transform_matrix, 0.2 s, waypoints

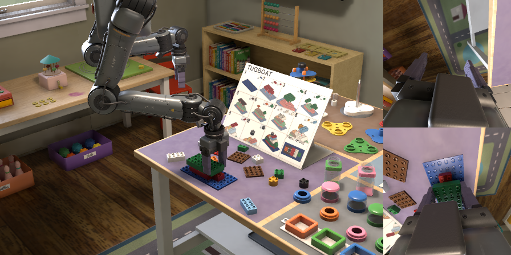R 258 -298 48, 0 0 -100, -84 -54 0, 63. L 233 315 139, 0 0 -100, 0 -100 0, 94. Base. Camera -49 -1820 952, 14 89 -44, 99 -17 -3
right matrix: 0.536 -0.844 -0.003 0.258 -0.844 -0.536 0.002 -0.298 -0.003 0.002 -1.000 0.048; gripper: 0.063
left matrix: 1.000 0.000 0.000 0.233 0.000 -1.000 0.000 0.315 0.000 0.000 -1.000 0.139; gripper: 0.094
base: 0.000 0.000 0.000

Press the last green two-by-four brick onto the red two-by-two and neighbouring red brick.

right matrix: 0.535 -0.845 -0.001 0.258 -0.845 -0.535 -0.001 -0.298 0.000 0.002 -1.000 0.035; gripper: 0.053
left matrix: 1.000 0.000 0.000 0.233 0.000 -1.000 0.000 0.315 0.000 0.000 -1.000 0.140
